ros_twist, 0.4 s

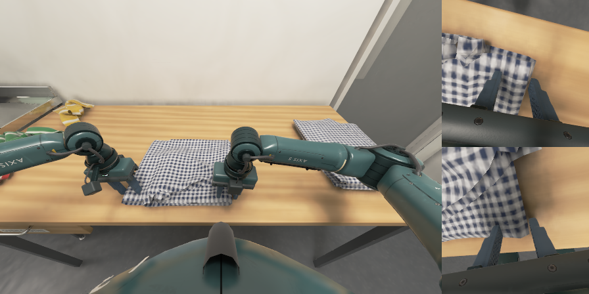R 356 -19 855, 1 16 -99, 0 -99 -16, 41. L 372 287 852, -2 -10 -99, 0 100 -10, 41. Base. Head 0 43. Camera 112 0 1281, 73 0 -68, 0 -100 0

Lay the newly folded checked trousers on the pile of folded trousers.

right_twist: {linear: {x: 0.000, y: 0.003, z: -0.005}, angular: {x: 0.00, y: 0.00, z: 0.00}}
right_gripper: {position: 0.041}
left_twist: {linear: {x: 0.000, y: 0.000, z: -0.005}, angular: {x: 0.00, y: 0.00, z: 0.00}}
left_gripper: {position: 0.041}
cmd_vel: {linear: {x: 0.000, y: 0.000}, angular: {z: 0.000}}
head: {pan: 0.00, tilt: 0.00}
